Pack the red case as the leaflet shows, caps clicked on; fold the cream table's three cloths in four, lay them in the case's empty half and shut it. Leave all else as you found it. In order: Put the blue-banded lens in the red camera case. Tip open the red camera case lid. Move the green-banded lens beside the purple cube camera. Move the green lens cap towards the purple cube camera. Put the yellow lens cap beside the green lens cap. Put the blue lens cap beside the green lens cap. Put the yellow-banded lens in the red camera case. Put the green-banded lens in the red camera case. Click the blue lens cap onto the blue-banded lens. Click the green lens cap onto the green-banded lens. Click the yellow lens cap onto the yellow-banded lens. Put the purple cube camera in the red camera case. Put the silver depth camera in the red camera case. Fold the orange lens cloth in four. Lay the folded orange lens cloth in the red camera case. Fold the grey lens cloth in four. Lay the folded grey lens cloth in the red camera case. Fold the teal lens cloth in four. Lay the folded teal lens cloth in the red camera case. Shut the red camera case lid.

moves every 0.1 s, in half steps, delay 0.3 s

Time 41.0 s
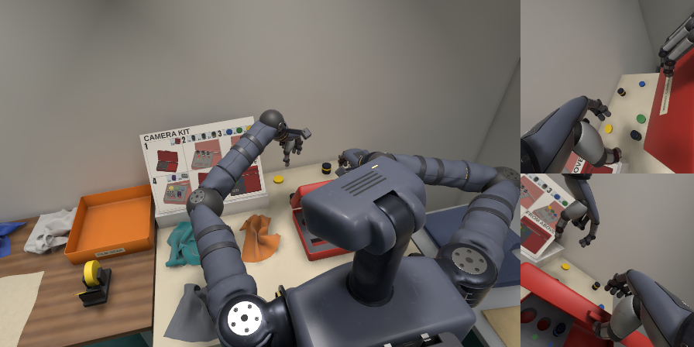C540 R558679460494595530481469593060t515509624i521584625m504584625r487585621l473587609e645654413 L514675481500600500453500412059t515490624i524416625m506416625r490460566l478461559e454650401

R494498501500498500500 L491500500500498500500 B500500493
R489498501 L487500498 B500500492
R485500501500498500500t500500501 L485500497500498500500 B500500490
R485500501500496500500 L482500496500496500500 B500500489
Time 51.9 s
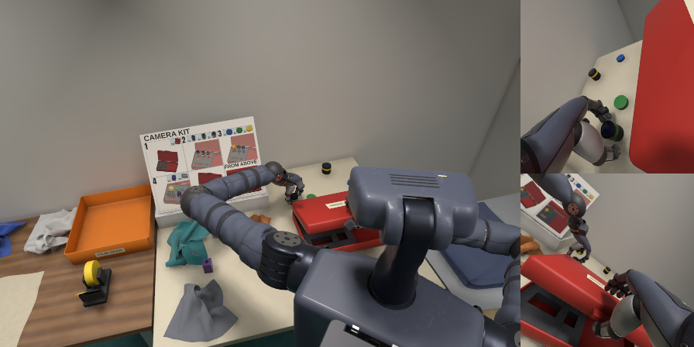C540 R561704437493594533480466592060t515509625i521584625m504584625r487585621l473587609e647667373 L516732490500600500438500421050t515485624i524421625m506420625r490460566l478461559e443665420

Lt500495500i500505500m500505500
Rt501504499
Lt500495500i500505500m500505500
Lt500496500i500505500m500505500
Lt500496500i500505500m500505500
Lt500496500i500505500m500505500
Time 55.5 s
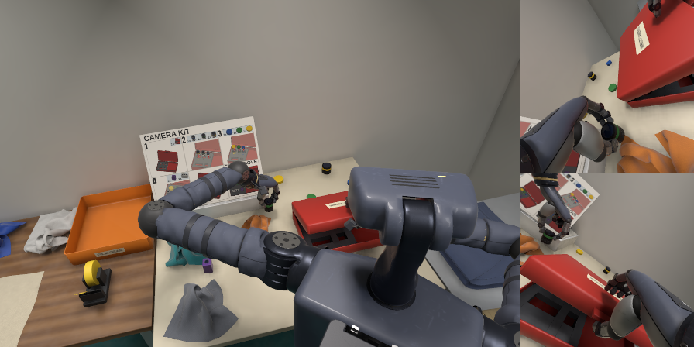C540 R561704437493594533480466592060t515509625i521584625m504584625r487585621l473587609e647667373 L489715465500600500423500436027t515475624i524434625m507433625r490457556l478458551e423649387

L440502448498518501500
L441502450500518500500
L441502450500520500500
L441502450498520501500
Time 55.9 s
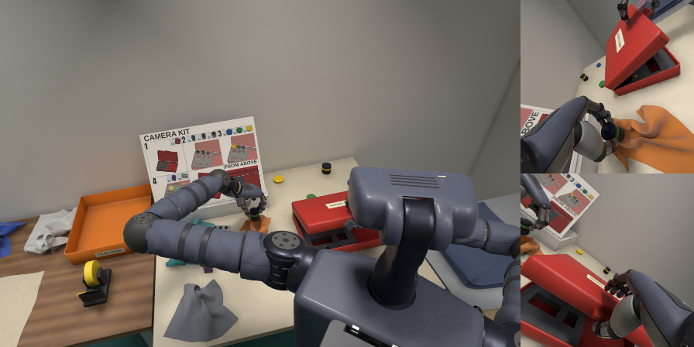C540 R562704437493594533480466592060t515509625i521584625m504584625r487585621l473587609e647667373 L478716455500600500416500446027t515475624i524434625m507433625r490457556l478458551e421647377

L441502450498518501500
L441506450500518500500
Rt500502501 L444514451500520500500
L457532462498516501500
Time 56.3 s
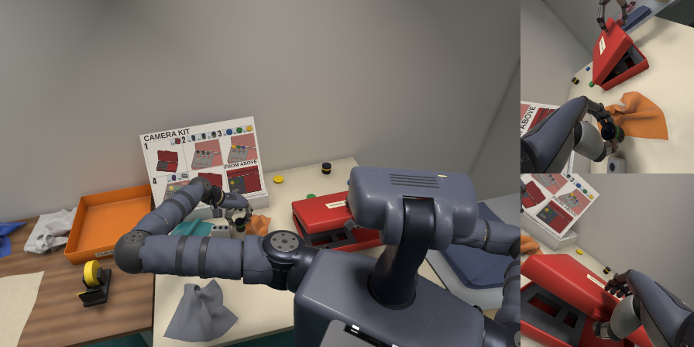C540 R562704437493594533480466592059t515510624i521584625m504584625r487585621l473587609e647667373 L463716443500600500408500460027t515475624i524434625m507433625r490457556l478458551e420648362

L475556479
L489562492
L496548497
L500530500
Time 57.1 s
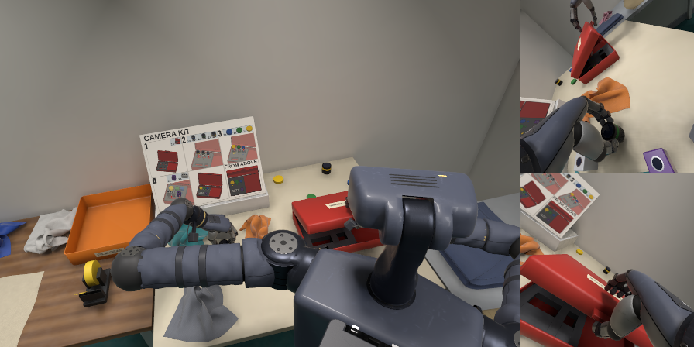C540 R561704437493594533480466592060t515509625i521584625m504584625r487585621l473587609e647667373 L452731433500600500404500471027t515475624i524434625m507433625r490457556l478458551e420653358

Rt500504500
hold
Rt500504499
hold
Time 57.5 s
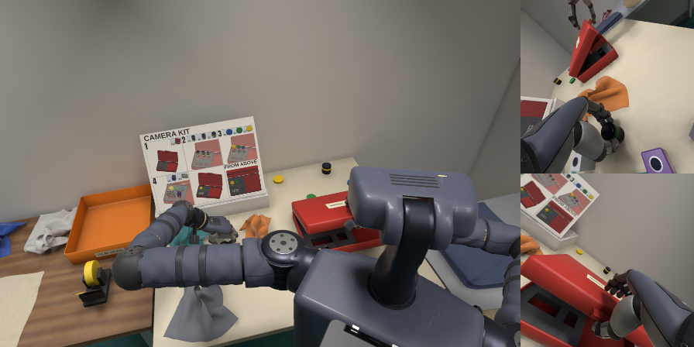C540 R561704437493594533480466592059t515510624i521584625m504584625r487585621l473587609e647667373 L452732433500600500404500471027t515475624i524434625m507433625r490457556l478458551e420653358

L500500500t501493499i499503499m500503499
Lt499500500i500501500m500501500
Rt500502500 Lt500501500i500498500m500498500
Lt500502500i500497500m500497500
Lt500503500i500496500m500496500
Rt500502501 Lt500508500i500491500m500492500r500501502l500501501
Lt500508500i500490500m500490500r500504503l501503503
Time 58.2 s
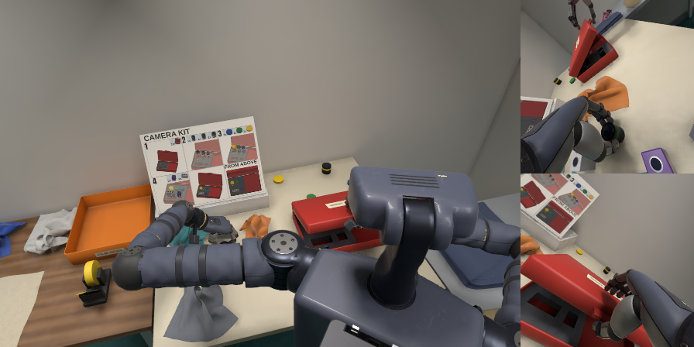C540 R561704437493594533480466592059t515510624i521584625m504584625r487585621l473587609e647667373 L452732433500600500404500471030t515477625i524432625m507432626r490457556l478458551e420653358

Rt500502501 Lm500493500r500501505l500501504
Lr500501504l500501503
Lr500498505l500499504
Rt501503500 Lr500501505l501501504
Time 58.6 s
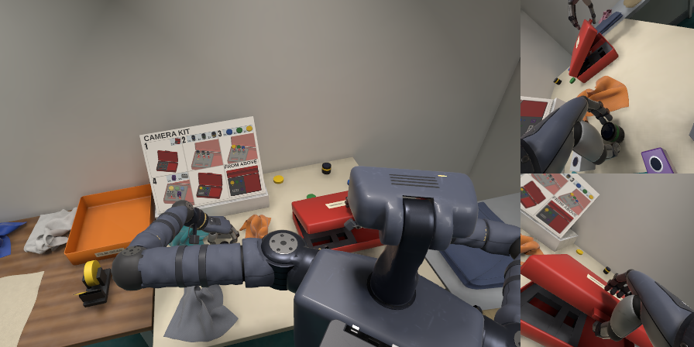C540 R561704437493594533480466592060t515509625i521584625m504584625r487585621l473587609e647667373 L452732433500600500404500471047t515485625i524423625m507422626r490460558l478460553e420653358

Lr500501504l501501504
Rt501503499
Lr500500501
hold
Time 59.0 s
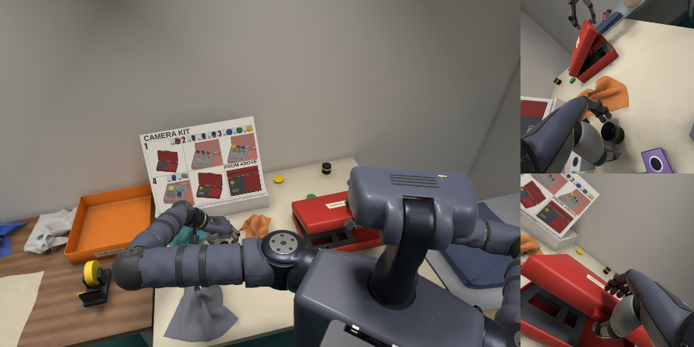C540 R561704437493594533480466592060t515509625i521584625m504584625r487585621l473587609e647667373 L452732433500600500404500471050t515486624i524421625m507421626r490459563l478460557e420653358

hold
L500478500i500499500m500499500
L503454501t500502500i500498500m500497500
L514436509500498500500m500498500
L526432523
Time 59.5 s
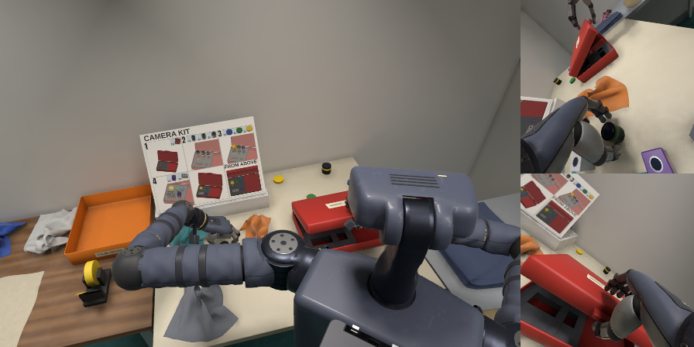C540 R561704437493594533480466592060t515509624i521584625m504584625r487585621l473587609e647667373 L452731434500600500404500471050t515486624i524421625m507421626r490460566l479461559e420652358

Rt500503501 L544452540500494500500
L561478554500492500500m500499500
L567492562500490500500
L569494561500490500500i500499500
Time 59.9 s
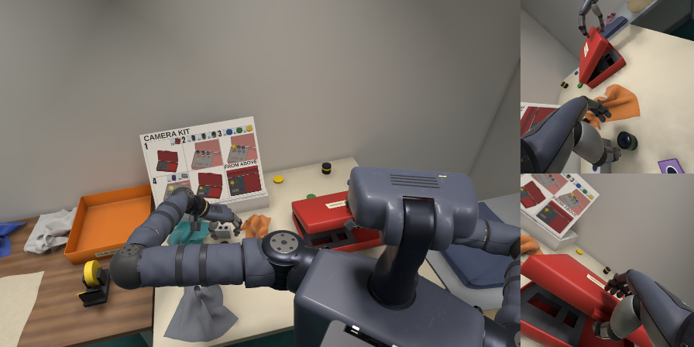C540 R562704437493594533480466592059t515510624i521584625m504584625r487585621l473587609e647667373 L458718438500600500405500469054t515488624i524419625m507419626r490460566l479461559e420649359

Rt500503500 L569494561502490499500
L569494561502490499500
L569496561500490500500
L569496561500490500500
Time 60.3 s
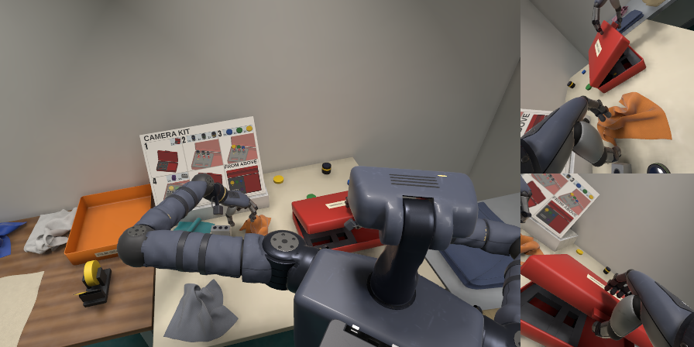C540 R561704437493594533480466592060t515509625i521584625m504584625r487585621l473587609e647667373 L472716451500600500408500462055t515488624i524418625m507418626r490460566l479461559e420649374

R501500502501500502500 L567498562502492499500
L565498563502492499500
Rt500503499 L565500563500492500500
L565502565500492500500
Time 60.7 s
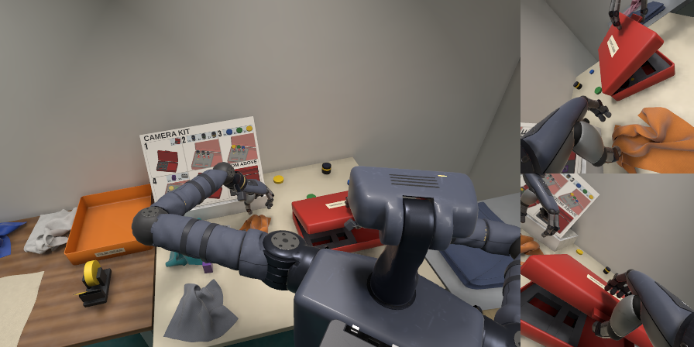C540 R561704437493594533480466592060t515509625i521584625m504584625r487585621l473587609e647667373 L487716464500600500410500456055t515488624i524418625m507418626r490460566l479461559e424651390

L563504566502492499500
L563504566503494501500
L566506560503494501500
L572510554502494499500
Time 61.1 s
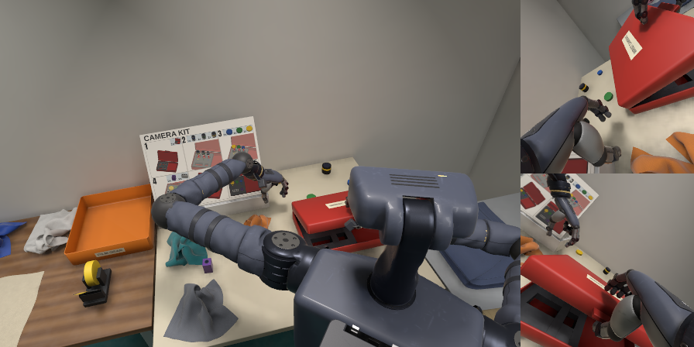C540 R562704437492594533481466592060t515509624i521584625m504584625r487585621l473587609e648667373 L501716478500600499413500450055t515488624i524418625m507418626r490460566l479461559e432656407

L577518542e553514560
Rt500502501 L581524532
L581528524
L578530519
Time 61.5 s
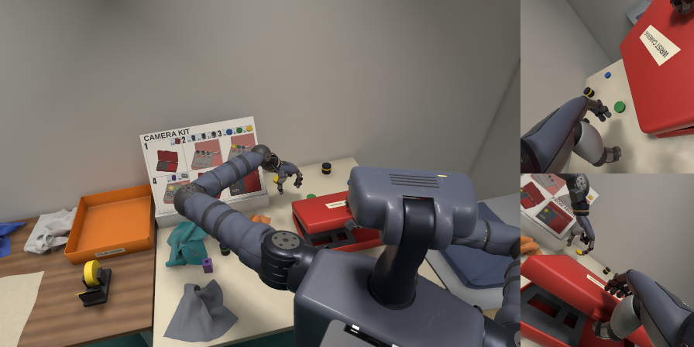C540 R562704437493594533481466592059t515509624i521584625m504584625r487585621l473587609e648667373 L516719490500600499415500447055t515488624i524418625m507418626r490460566l479461559e443661421

Rt500503500 L561524517
L540516510
Rt500504500 L519506506
L505500502
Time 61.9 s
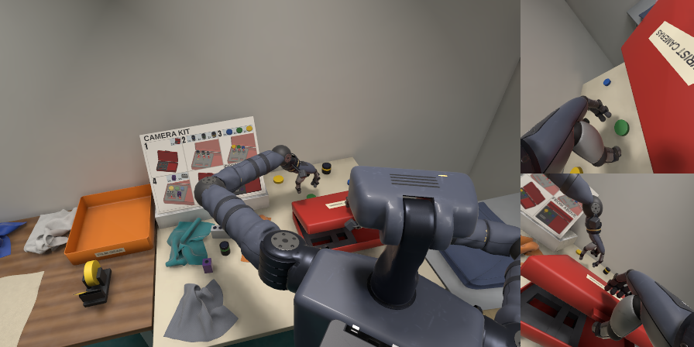C540 R562704437492594533481466592060t515509625i521584625m504584625r487585621l473587609e648667373 L532724495500600500415500447055t515488624i524418625m507418626r490460566l479461559e454664430

hold
Rt499504500
L500502500
L500508500
L500518500
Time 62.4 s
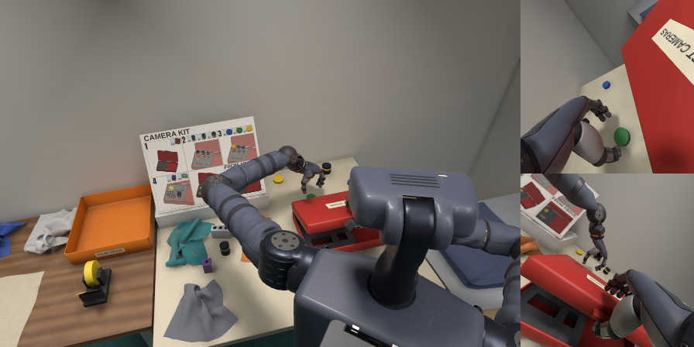C540 R562704437492594533481466592060t515509625i521584625m504584625r487585621l473587609e648667373 L535725495500600500415500447055t515488624i524418625m507418626r490460566l479461559e456665431

L500526500
L500532500
L500534500
L500532500
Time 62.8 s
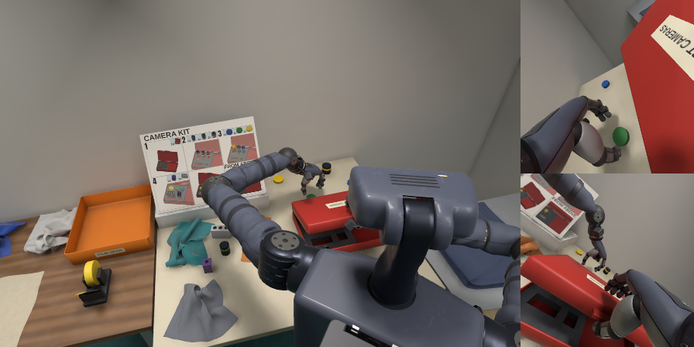C540 R562704437492594533481466592060t515509625i521584625m504584625r487585621l473587609e648667373 L535729495500600500415500447055t515488624i524418625m507418626r490460566l479461559e456666431

L498524501
L498516501
hold
Rt500504499
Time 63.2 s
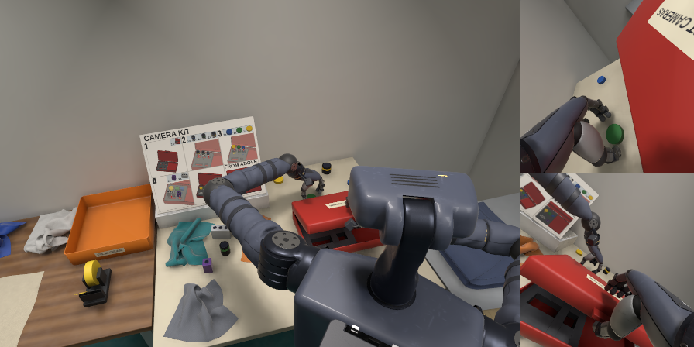C540 R562704437492594533481466592060t515509625i521584625m504584625r487585621l473587609e648667373 L535735496500600500415500447055t515488624i524418625m507418626r490460566l479461559e457668431

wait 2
L500500500
Rt500502500 L500502500
L500506500
Rt500502501 L502508499
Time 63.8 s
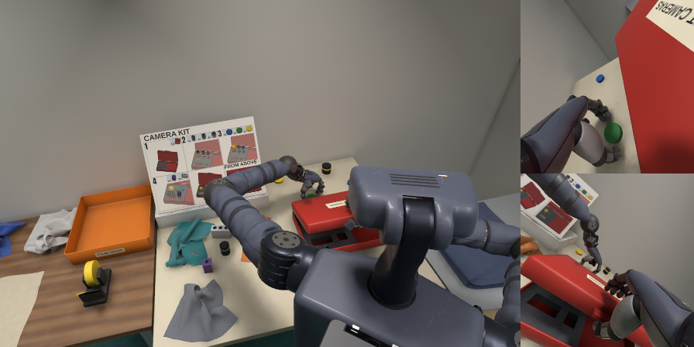C540 R562704437492594533481466592058t515510624i521584625m504584625r487585621l473587609e648667373 L535736496500600500415500447055t515488624i524418625m507418626r490460566l479461559e457669431

L502506499
Rt500502501 L500506500
L500506500
L500506500
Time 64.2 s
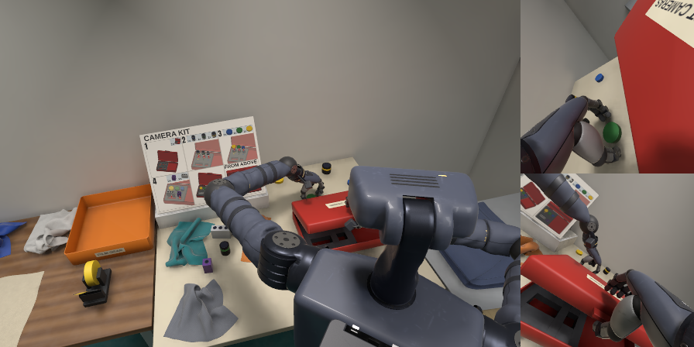C540 R562704437492594533481466592060t515509624i521584625m504584625r487585621l473587609e648667373 L535737495500600500415500447055t515488624i524418625m507418626r490460566l479461559e458669431

L500506500
L500508500
L500508500
L500500500
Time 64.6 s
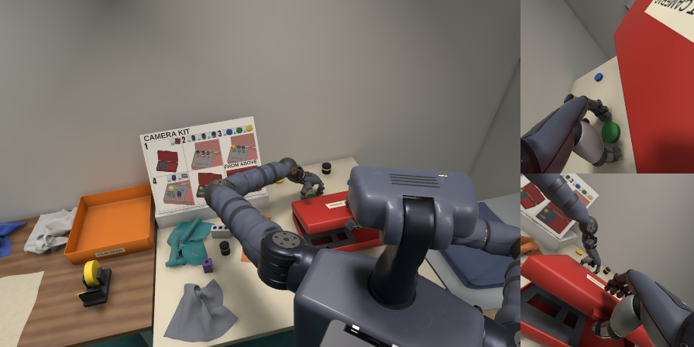C540 R562704437492594533481466592060t515509625i521584625m504584625r487585621l473587609e648667373 L535739496500600500415500447055t515488624i524418625m507418626r490460566l479461559e458670432

Rt500503499
hold
hold
hold
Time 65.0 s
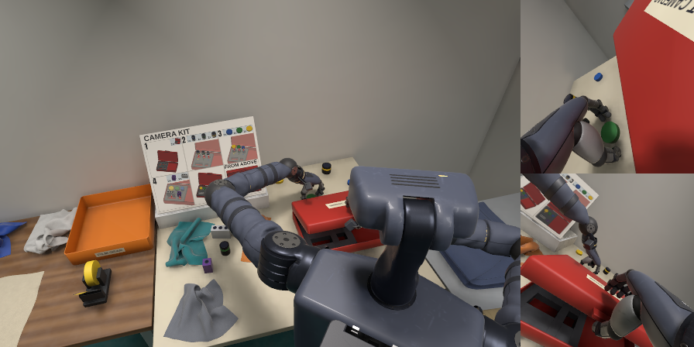C540 R562704437492594533481466592060t515509625i521584625m504584625r487585621l473587609e648667373 L535739496500600500415500447055t515488624i524418625m507418625r490460566l479461559e458670432

Lm499499500
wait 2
L500498500498500501500t500499500i500501500m500501500
Rt499502501 Lt500495500i500505500m500505500
hold
Lt500495500i500505500m500505500
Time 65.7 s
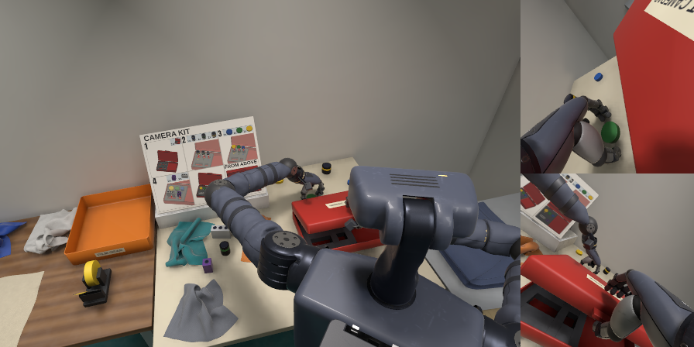C540 R562704437492594533481466592059t515510624i521584625m504584625r487585621l473587609e648667373 L535739495500600500415500447055t515488624i524418625m506417625r490460566l479461559e458670432

Lt500496500i500505500m501505500
Lt500496500i500505500m501505500
Rt500504500 Lt500496500i500505500m500505500
R500500500 Lt500496500i500505500m500506500
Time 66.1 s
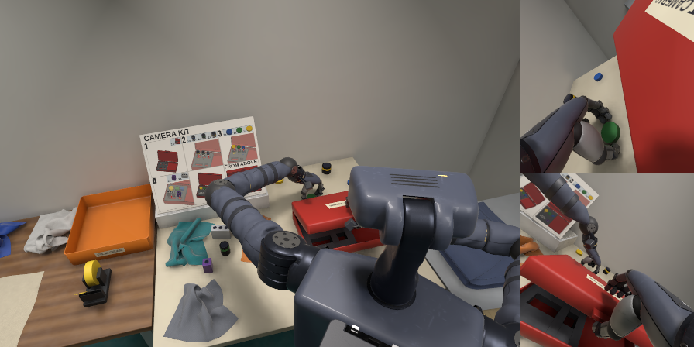C540 R562704437492594533481466592060t515509625i521584625m504584625r487585621l473587609e648667373 L535738495500600500415500447043t515483624i524424625m506424626r490460566l479461559e458670432

Lt500496500i500505500m500506500
Rt500504499 Lt500501500i500505500m500501500
Lt500498499i500501499m500502499
Lt500493498i499502499m500503498r500500499l500500499
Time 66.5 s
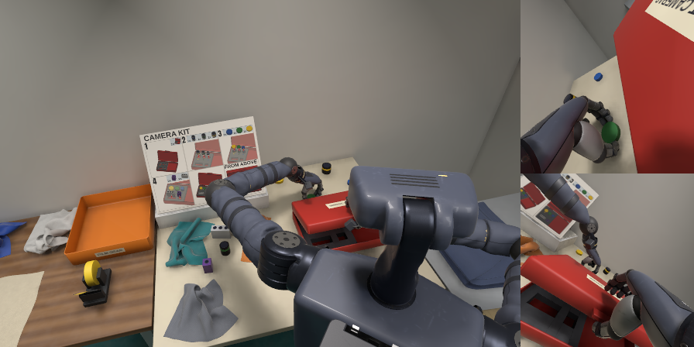C540 R562704437492594533481466592060t515509625i521584625m504584625r487585621l473587609e648667373 L535738496500600500415500447035t515480625i524430625m506429626r490460566l479461559e458670432

Lt501487498i499503499m500505498r500500497l500500497
Rt500502500 Lt501490499i499503500l501500497
Lr500500497
Li499504499r500500497l501499497
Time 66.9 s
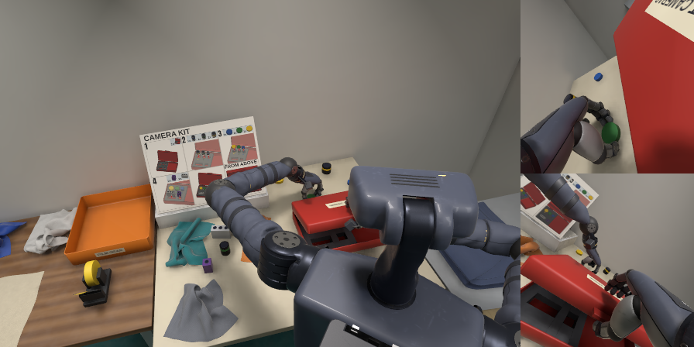C540 R562704437492594533481466592059t515510624i521584625m504584625r487585621l473587609e648667373 L535738496500600500415500447034t515479624i524431625m507430625r490460565l479461558e458670432

hold
Lr500500497
Rt500501501 Lt500491498r500500497l500500498
Ll500500498
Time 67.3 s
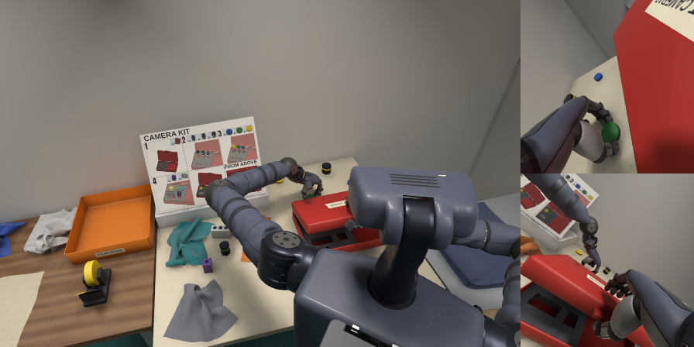C540 R562704437492594533481466592059t515510624i521584625m504584625r487585621l473587609e648667373 L535738496500600500415500447033t515479624i523431625m507430625r490460561l479460555e458670432

L498488501r500499498
L496470500
Rt500503500 L492448498r500499499l500499499
L489432497
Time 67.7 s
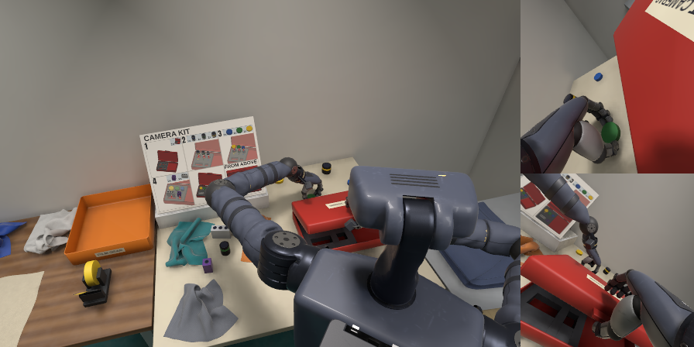C540 R562704437492594533481466592060t515509625i521584625m504584625r487585621l473587609e648667373 L535738495500600499415500447033t515479624i523431625m507430625r490460558l479460553e458670432

L476434493r499499499
L458448486
L440466482t501490498i500504499r499499499l500499499
Rt500503499 L431484481
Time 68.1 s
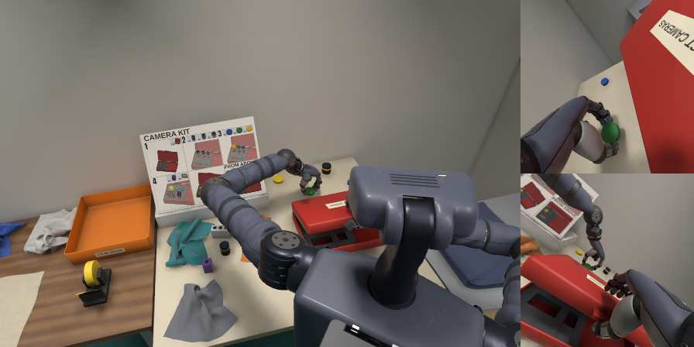C540 R562704437492594533481466592060t515509625i521584625m504584625r487585621l473587609e648667373 L533726495500600500415500447033t515479624i523431625m507430625r490459557l479459552e455666430

Rt500504499 L426496476
L428498475
Rt500503500 L431498469498502501500
L436498462500506500500
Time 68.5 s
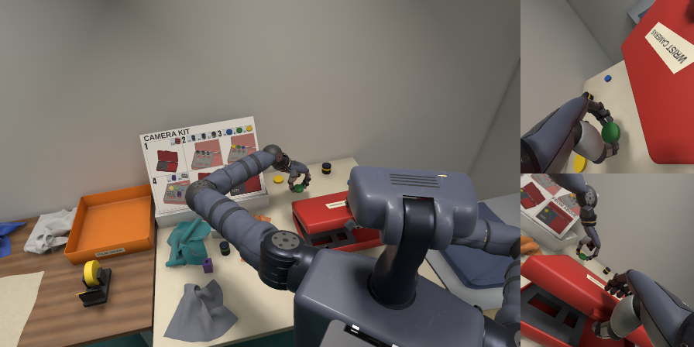C540 R562704437492594533481466592059t515509624i521584625m504584625r487585621l473587609e648667373 L518720490500600500415500447033t515478624i524431625m507430625r490458556l478458551e444662421

L442500452500510500500
L449500443498514501500
Rt500502500 L453500439498516501500i499505499m499506499r500499499
L455500438500516500500t500489498
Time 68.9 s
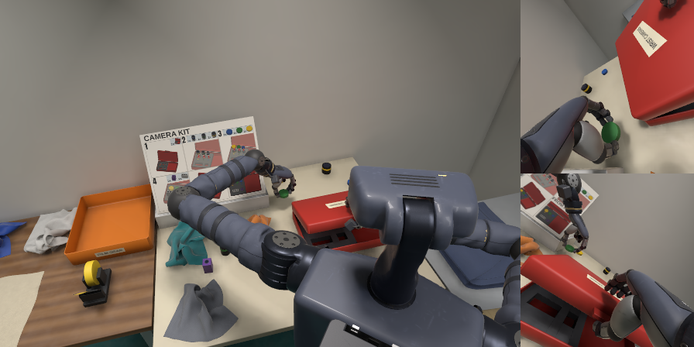C540 R562704437492594533481466592059t515510624i521584625m504584625r487585621l473587609e648667373 L504720482500600500413500451033t515478624i524431625m507430625r490458556l478458551e434658411

L454500436500516500500
L454500436498516501500m500506498e472486444
L457500437498516501500e476490443
Rt500501501 L463500436499516498500e481482444
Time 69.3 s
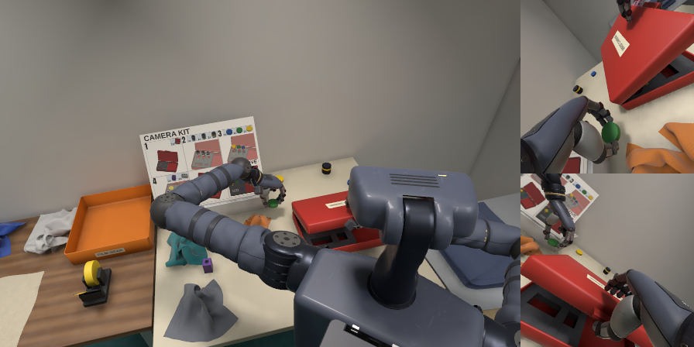C540 R562704437492594533481466592059t515510624i521584625m504584625r487585621l473587609e648667373 L494720469500600500408500461033t515478624i524431625m506430626r490457556l478458551e427652399

L474504430497516499500e483484448
L487504425498518501500e487486450
L496504425500518500500
Rt500503500 L500508423498516501500
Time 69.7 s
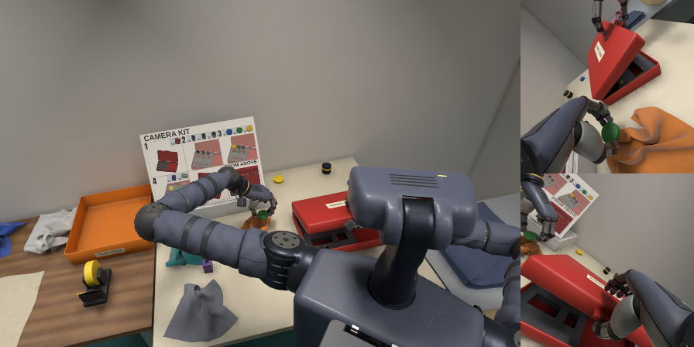C540 R561704437492594533481466592061t515508625i521584625m504584625r487585621l473587609e648667373 L486721454500600500404500473033t515478624i524431625m506430625r490457556l478458551e423649386

L501506425498516501500
L501508422497518499500
L501506422499518498500
Rt500504499 L502506424500518500500
